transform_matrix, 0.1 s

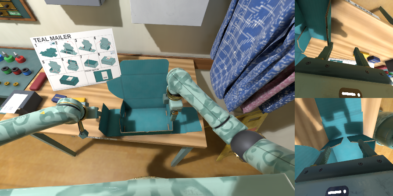R 434 -132 892, -1 -1 -100, -100 -2 1, 87. L 434 246 879, 43 1 -90, -2 100 0, 66. Base. Camera 110 -3 1456, 58 -3 -82, -5 -100 0
right matrix: 0.022 -1.000 -0.005 0.434 -1.000 -0.021 -0.012 -0.132 0.012 0.006 -1.000 0.892; gripper: 0.087
left matrix: -0.901 -0.018 0.433 0.434 -0.016 1.000 0.008 0.246 -0.433 0.000 -0.901 0.879; gripper: 0.066
base: 0.000 0.000 0.000

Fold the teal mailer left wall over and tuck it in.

right matrix: 0.020 -1.000 -0.013 0.431 -1.000 -0.020 -0.013 -0.132 0.012 0.013 -1.000 0.884; gripper: 0.088
left matrix: -0.900 -0.017 0.435 0.436 -0.073 0.991 -0.110 0.223 -0.429 -0.131 -0.894 0.890
